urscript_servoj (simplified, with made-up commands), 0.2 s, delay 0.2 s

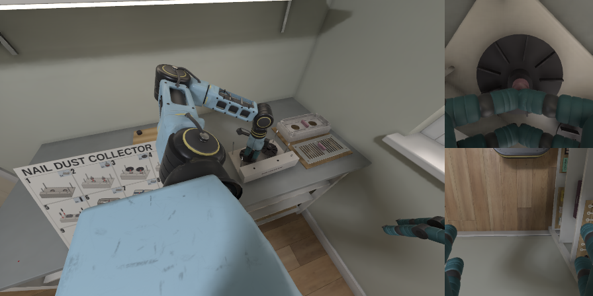R joints 108 22 -87 99 108 -97 -12, 409 -23 276, 0 0 -100, 0 100 0, 112, tips 19 -66 131, 19 66 131, -19 66 131, -19 -66 131. L joints 63 98 -85 118 82 -69 -116, 337 436 45, 0 1 -100, 74 68 1, 0, tips 18 4 106, 19 -6 106, -19 -5 108, -19 5 108. Torso joints 701. Base. Head 72 49. Camera 74 73 579, 20 63 -75, 95 -30 0
right: servoj([1.8834, 0.3801, -1.5221, 1.7209, 1.8846, -1.6871, -0.2043])
right: rq_move(0)
right: set_thumb([0.019, -0.066, 0.131])
right: set_index([0.019, 0.066, 0.131])
right: set_middle([-0.019, 0.066, 0.131])
right: set_ring([-0.019, -0.066, 0.131])
left: servoj([1.1023, 1.7101, -1.4848, 2.0569, 1.4360, -1.2087, -2.0227])
left: rq_move(255)
left: set_thumb([0.018, 0.004, 0.106])
left: set_index([0.019, -0.006, 0.106])
left: set_middle([-0.019, -0.005, 0.108])
left: set_ring([-0.019, 0.005, 0.108])
set_torso([0.701])
set_base([0.000, 0.000, 0.0000])
set_head([1.2620, 0.8510])

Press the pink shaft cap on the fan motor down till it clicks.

right: servoj([1.8837, 0.3719, -1.5225, 1.7074, 1.8852, -1.6900, -0.2094])
left: servoj([1.0970, 1.6995, -1.4849, 2.0462, 1.4294, -1.2091, -2.0198])
left: set_thumb([0.018, -0.006, 0.099])
left: set_index([0.019, 0.011, 0.093])
left: set_middle([-0.019, 0.012, 0.091])
left: set_ring([-0.019, -0.012, 0.091])
set_torso([0.700])
set_base([0.000, 0.000, -0.0004])
